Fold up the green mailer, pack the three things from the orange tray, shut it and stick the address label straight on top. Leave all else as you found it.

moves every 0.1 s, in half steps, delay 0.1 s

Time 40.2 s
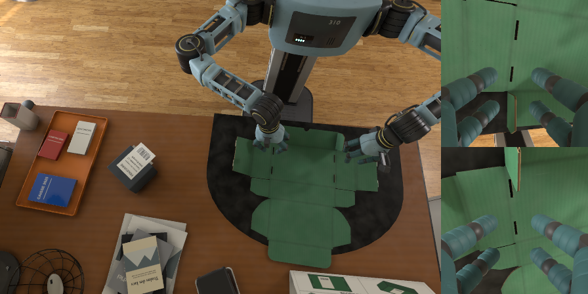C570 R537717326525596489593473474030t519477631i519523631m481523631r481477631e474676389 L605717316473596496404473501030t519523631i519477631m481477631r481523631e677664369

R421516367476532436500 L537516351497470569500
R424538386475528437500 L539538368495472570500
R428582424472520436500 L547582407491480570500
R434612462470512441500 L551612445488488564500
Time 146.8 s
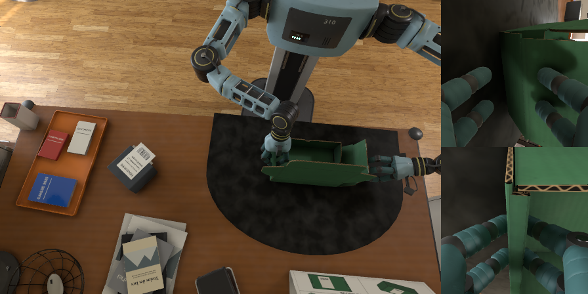C570 R542736322497595468600500492003t519491630i519510630m481510630r481491630e485688389 L619730310411546504455412513041t518529631i519471631m481471632r481529631e689679377

L420472514470498502500
L428476516465496489500
Re504506498 L441486516462490474500r500501500e510474515
L457496513464486464500
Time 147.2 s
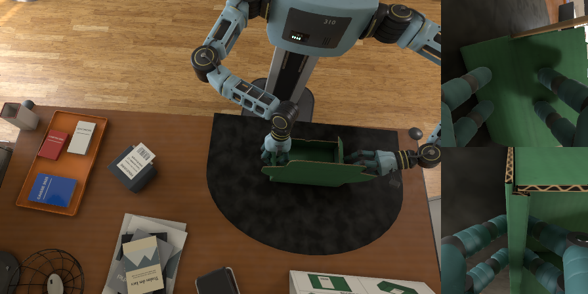C570 R542736322497595468600500492003t519491630i519510630m481510630r481491630e485688389 L603727312412547495454416530041t518529631i519471631m481471632r481528631e690679377

L470502511467482456500e505468509
L478506509471478452500r500501500e499472503
L480508505473476451500e492474493
L483510502476472452500e485476483
